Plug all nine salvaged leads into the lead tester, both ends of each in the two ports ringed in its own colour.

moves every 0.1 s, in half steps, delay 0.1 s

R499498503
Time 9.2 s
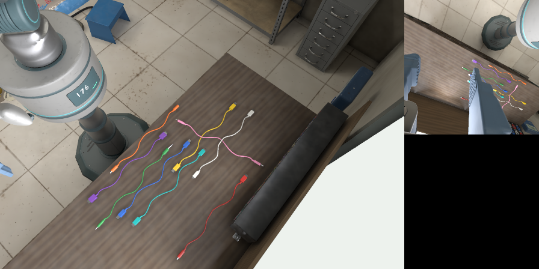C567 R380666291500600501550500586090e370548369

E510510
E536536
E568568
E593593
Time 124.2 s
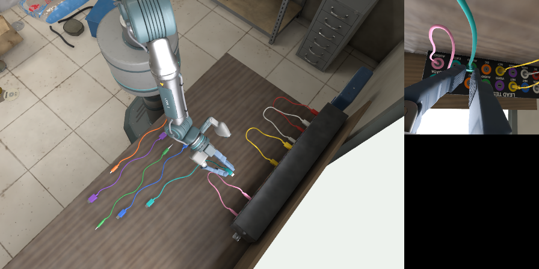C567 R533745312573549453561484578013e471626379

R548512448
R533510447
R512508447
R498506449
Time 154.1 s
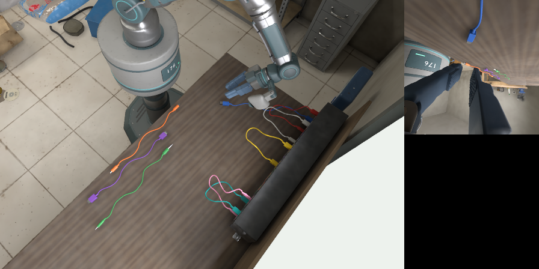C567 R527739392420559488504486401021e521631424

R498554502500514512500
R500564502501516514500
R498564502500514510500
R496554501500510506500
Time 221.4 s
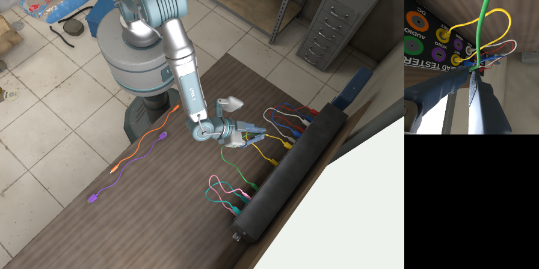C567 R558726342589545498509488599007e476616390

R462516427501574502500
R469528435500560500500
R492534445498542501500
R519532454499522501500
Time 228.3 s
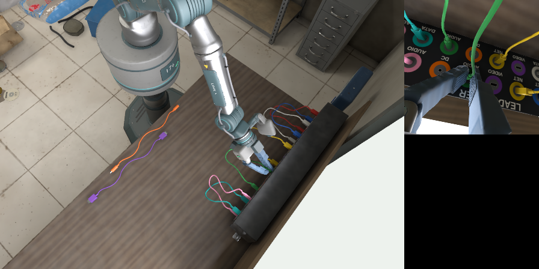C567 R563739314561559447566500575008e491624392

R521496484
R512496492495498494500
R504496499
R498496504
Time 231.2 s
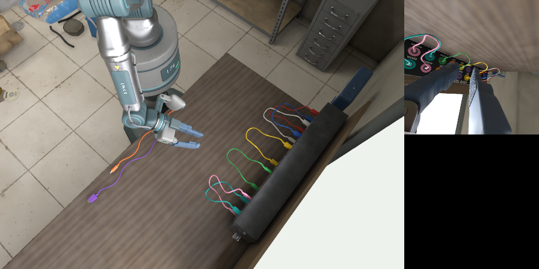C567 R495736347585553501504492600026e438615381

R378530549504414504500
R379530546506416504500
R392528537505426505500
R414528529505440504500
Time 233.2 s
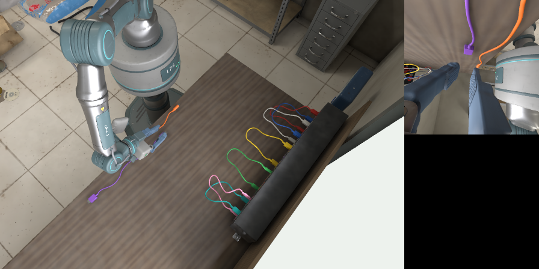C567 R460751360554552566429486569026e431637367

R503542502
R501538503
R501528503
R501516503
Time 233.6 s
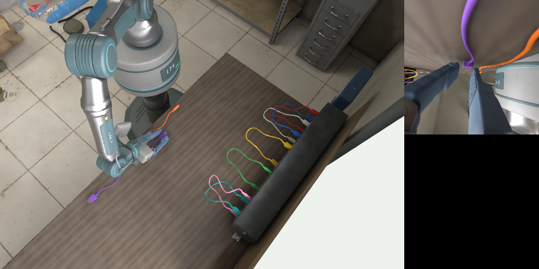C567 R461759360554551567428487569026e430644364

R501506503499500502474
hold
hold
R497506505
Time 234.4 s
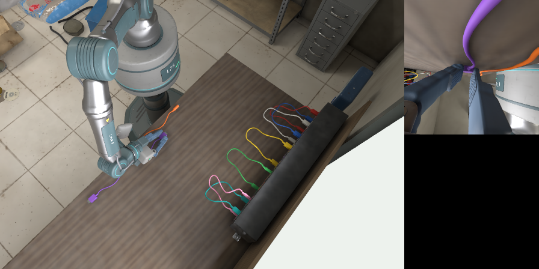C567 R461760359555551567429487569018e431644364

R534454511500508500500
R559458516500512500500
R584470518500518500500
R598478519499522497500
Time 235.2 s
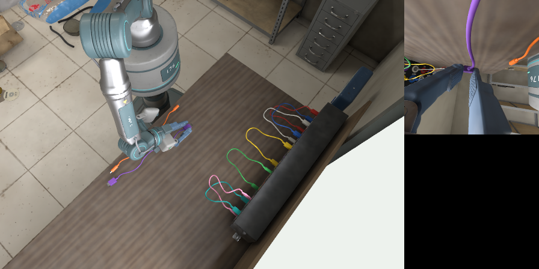C567 R493749365569551551447487584018e447628372

R604484518499538497500
R599482516499542498500
R593484514500546498500
R589486512500546498500
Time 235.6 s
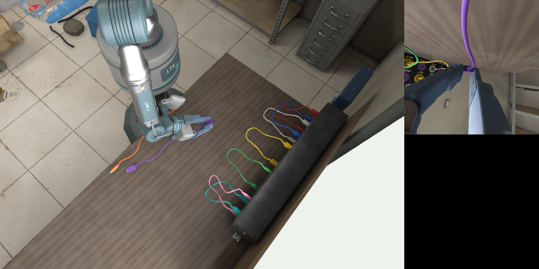C567 R512746368580551533469487594018e455623377

R588486512498550498500
R587486513498552498500
R585484511500556498500
R583486510500558498500
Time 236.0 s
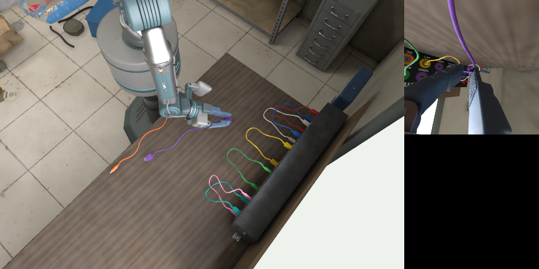C567 R534744371586550498509487599018e474617388

R583486510497558499500
R581486510497556499500
R579490502497552499500
R577494491499542498500
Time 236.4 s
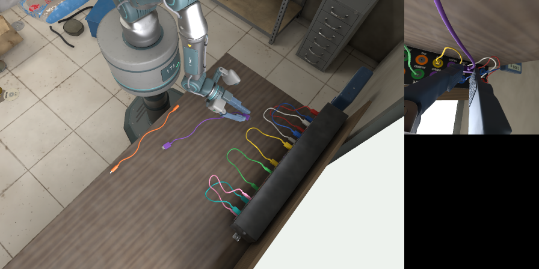C567 R552741373578550463548488587018e496615406

R570504476499526499500
R564510461500512500500
R560514452
R558514450
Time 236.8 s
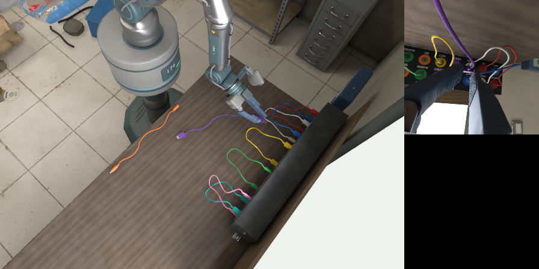C567 R567743366571550451562488577018e504619411

R555516450
R554514451
R541512451
R524510450
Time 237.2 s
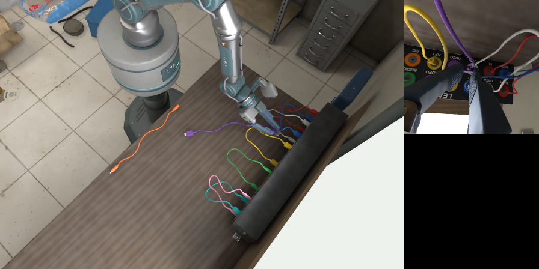C567 R579747355571550451562488578018e507626406

R505508450
R497506451
R499504460
R504502470
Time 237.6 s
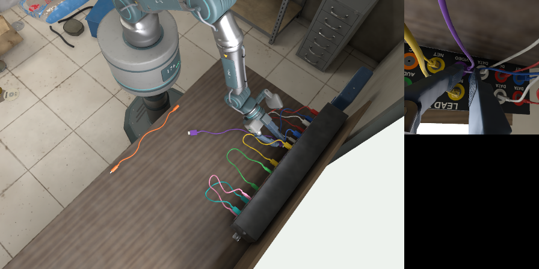C567 R580750344571550451562488578018e506630401

R507498485
hold
hold
hold
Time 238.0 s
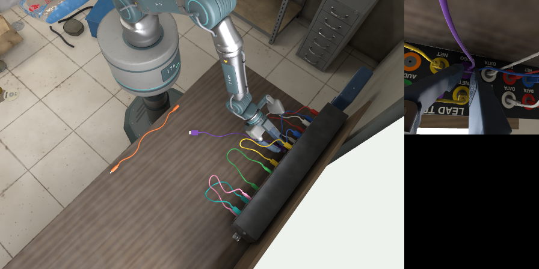C567 R582750341571550451562488578018e506631400

R498498499501500498500
R501500496
R505500494
R508500493
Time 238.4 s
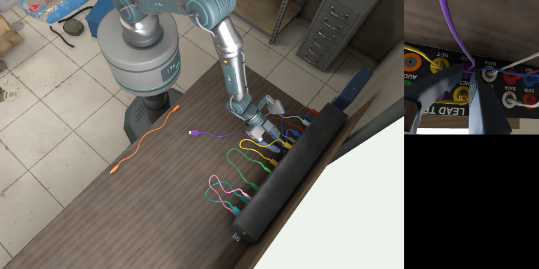C567 R582750341572550451562487577018e505631399

R508498493
R508498493
R509498492
hold
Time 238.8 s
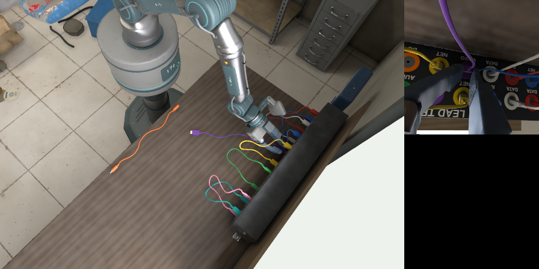C567 R583750340571550451562487577018e506632399

hold
hold
R507498495504498495500
R507498495505498494500
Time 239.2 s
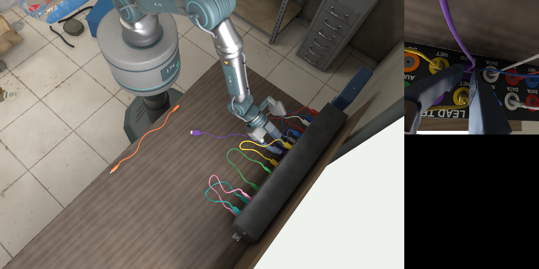C567 R583750340572550452562486577018e506632399

R506498495497500500500
R508498496490500507500
R509498495495500504500
R509498492501500496500
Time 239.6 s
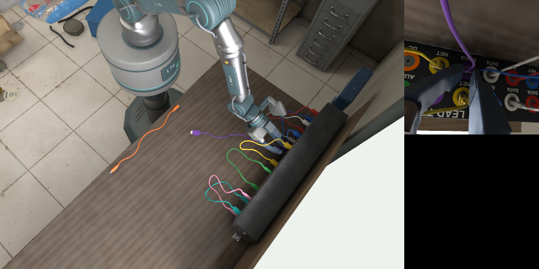C567 R583750339571551451562489577018e506632399

R511498491
hold
hold
R514496488495498493500
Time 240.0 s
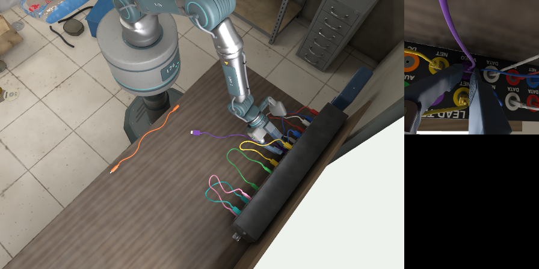C567 R583750339571550451562487577018e506633399

R517496485490498487500
R522494482
R523494480
R522494482
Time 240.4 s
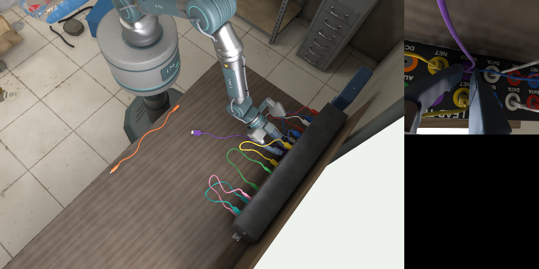C567 R584751339573546450561487578018e507635398

R521494483
R513494490
R505494497
R500494500
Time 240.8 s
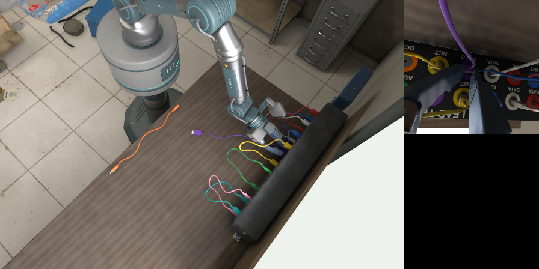C567 R584751339574545450561487578018e507635398

R498494503
R496494505
hold
hold
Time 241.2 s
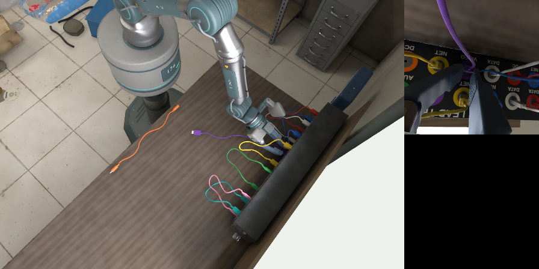C567 R584751339574544449561487578018e507635398

R498494503498500499510
R498494503498500499508
hold
hold
hold
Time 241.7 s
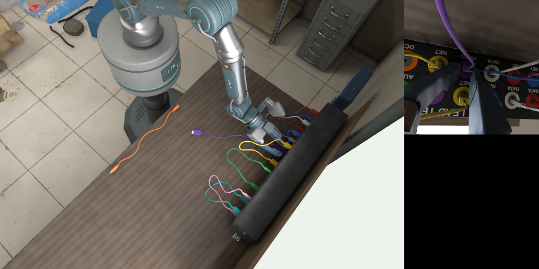C567 R584750339574544449561487578026e507635398

hold
R491496508
R479488521
R465480536
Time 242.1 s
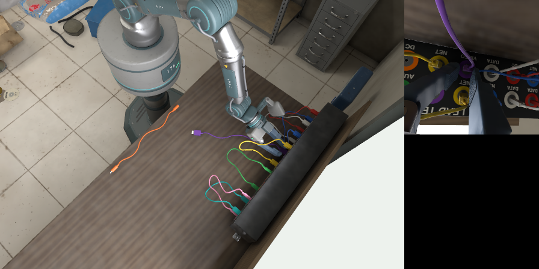C567 R582750340574544449561487578026e506633399

R455476546
R444476553
R436476557
R432476559
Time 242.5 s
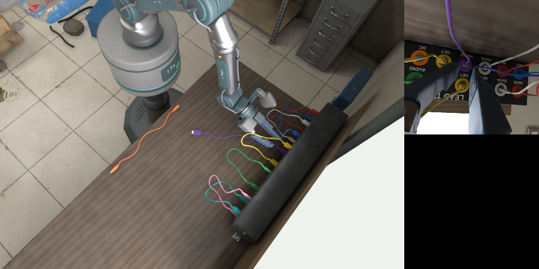C567 R572745350574544449561487578026e502625402

R431478560
R429478559500502500500
R426478554500508500500
R416480531502530501500
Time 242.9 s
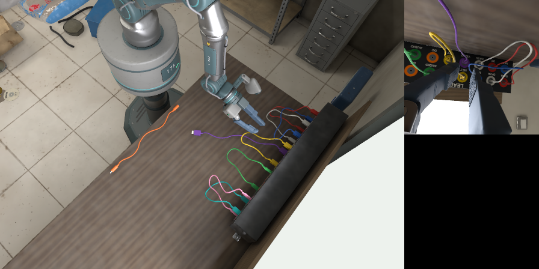C567 R557741362574544448562487577026e499618406

R397488499505560504500
R385492480507582504500
R383494472507594503500
R389494475508596502500
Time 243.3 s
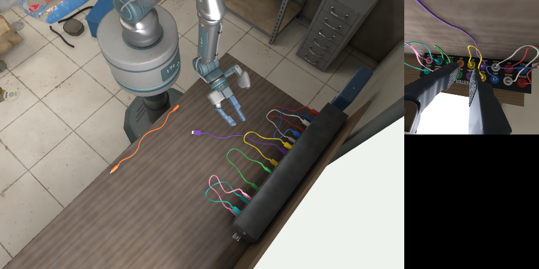C567 R535738362543548423590487542026e502612417

R404496480508596501500
R417496487506596500500
R431498494506594499500
R441500499507594497500
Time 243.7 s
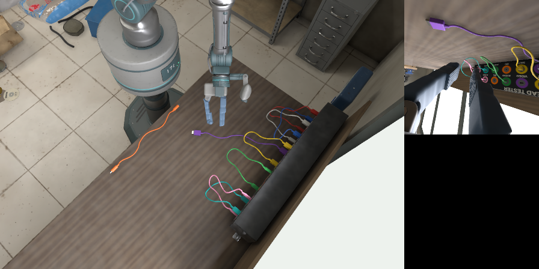C567 R517737357492551415597486482026e504612423

R452500502507596496500
R459500505506598495500
R464500507505596494500
R470500509503590495500
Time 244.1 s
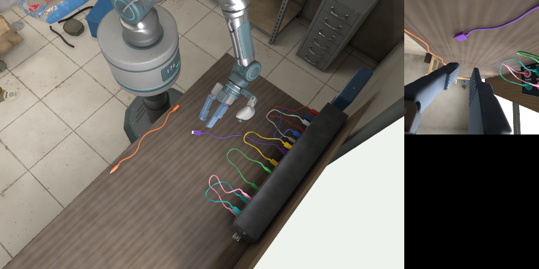C567 R505738357436556447555486418026e507619415

R476500509501580496500
R481502507501564496500
R486504506500544496500
R490504505500526498500
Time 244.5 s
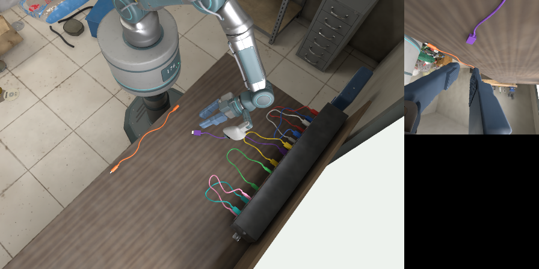C567 R501738359420559488504486401026e505626404

hold
R498500502500502500500
hold
hold
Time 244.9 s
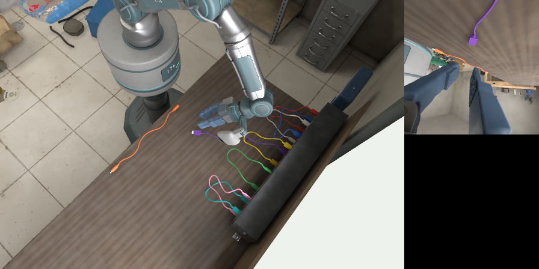C567 R500739359420560495496487401026e505627403

R494516499499502504500
R489536498499504506500
R487556497500506508500
R485564497500508510500
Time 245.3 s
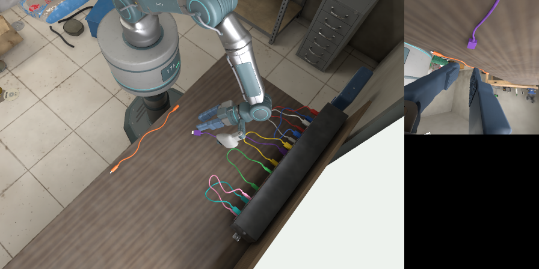C567 R498746358417556497494486401026e508635399

R487562499500506508500
R492554500499502504500
R494540502
R497530503500500500500
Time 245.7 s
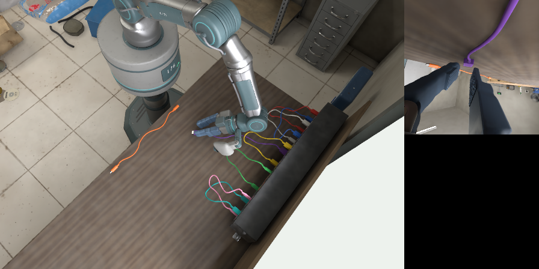C567 R496758358415552500492486401026e511646395

R499514503
hold
R501506502499500498475
hold
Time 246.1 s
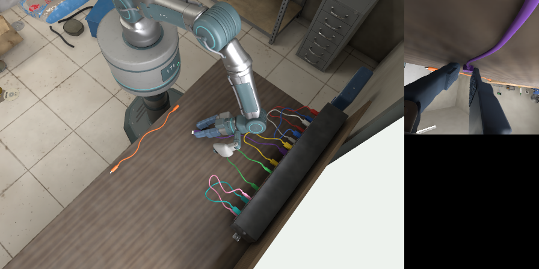C567 R496760358415552500492487401025e511648394

hold
R499504498496500499500
hold
hold
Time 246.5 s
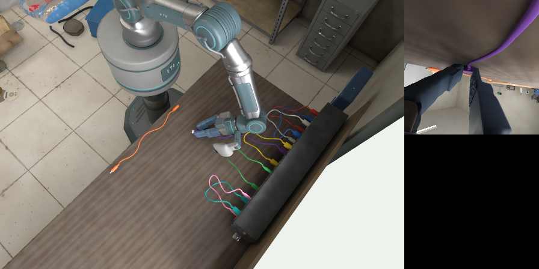C567 R496760358414552500491487401018e511648395

hold
hold
R499482498
R499458498
R500434500
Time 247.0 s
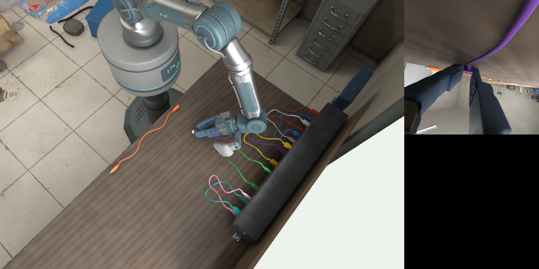C567 R497756358415552500492486401018e510645395

R503420501500496500500
R523412493500482500500
R544410485501468502500
R559410481499460502500
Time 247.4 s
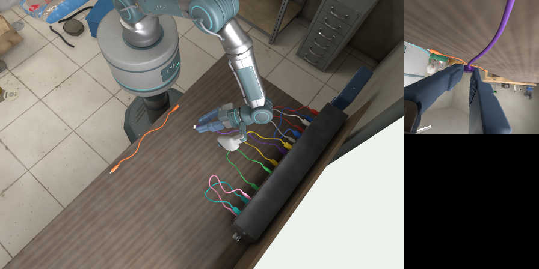C567 R501739356416553489504487401018e508632402

R563410479498456502500
R564410478498454502500
R566410475498452502500
R570412475498450500500
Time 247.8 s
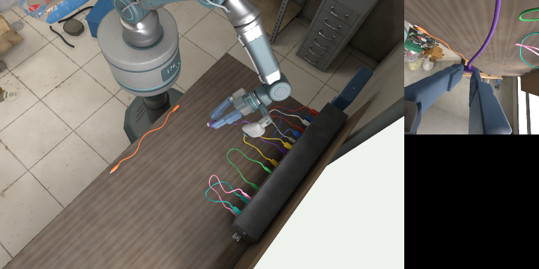C567 R516720350424551461537486408018e508621414

R573416473498444500500
R577424473498434501500
R581436473497424501500
R576460472498420499500
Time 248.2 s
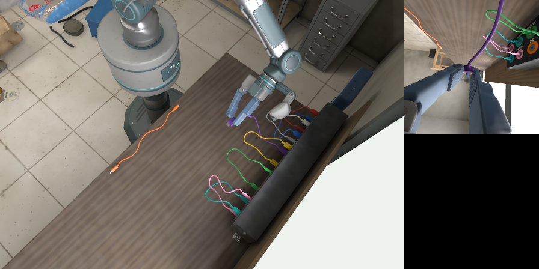C567 R533704344450550430576486436018e502609425

R567484477498420499500
R558510481499420499500
R552528486499422498500
R541542491500428500500
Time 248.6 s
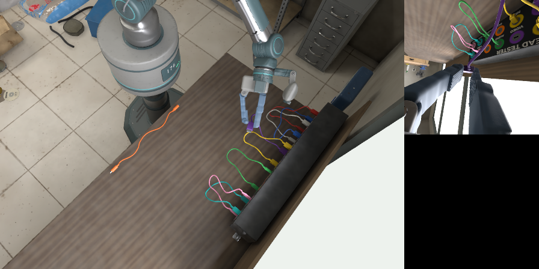C567 R546705340497549413598485489018e494601428

R532548494500432500500
R526552498500436500500
R524554499502440500500
R524552500502442498500
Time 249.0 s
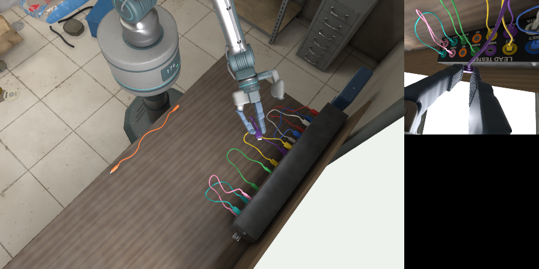C567 R554715339537549421593487535018e490602420

R525554497502442498500
R525558498502440499500
R528556493501446498500
R532550484501460498500
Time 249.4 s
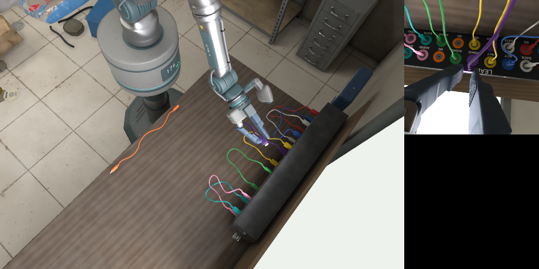C567 R560727338566549443570486570018e488610406

R538542476503476499500
R540534470
R535522469
R528510476
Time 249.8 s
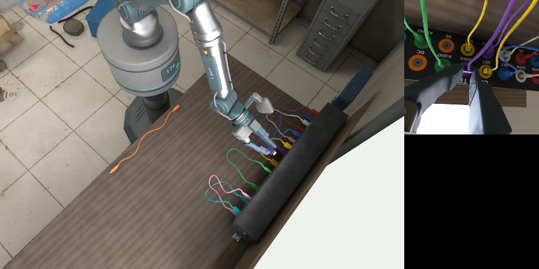C567 R569735332572549452562485577018e492619398

R516502485
R508498493
hold
hold
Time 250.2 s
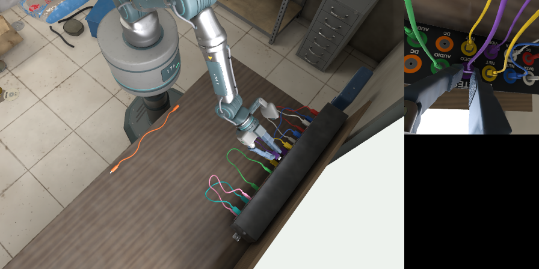C567 R571735329572549451562485577018e493621397

R502498501499500502500
R505500496
R508500496
R508498496
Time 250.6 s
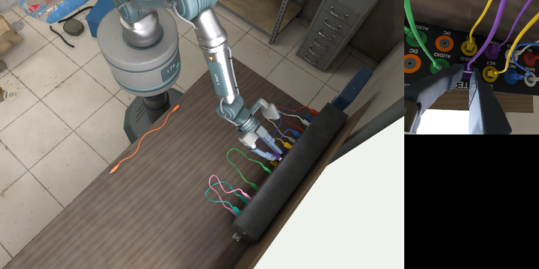C567 R572736328572550451562486577018e494621397

R509496494
R509494494
R509494494
hold
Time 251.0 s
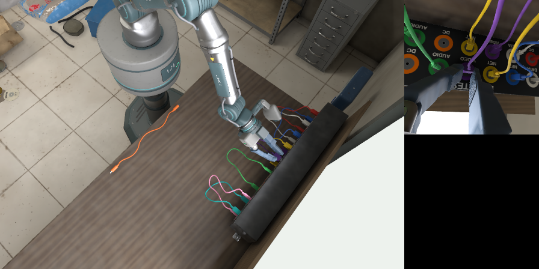C567 R573736328571551451563486577018e494622397

hold
hold
R506494495501500496500
R506494495502500494500
R506496495496498499500
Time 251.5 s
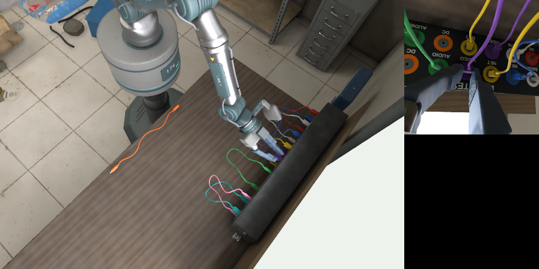C567 R573736328572550452563484576018e494622397

R506496495491500506500
R509496494493500502500
R511494493501500496500
R510494490502498494500
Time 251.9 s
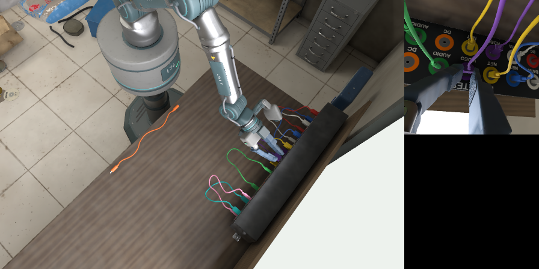C567 R573736328570551450563488577018e495622397

hold
hold
R514494488493500492500
R518492483488500486500
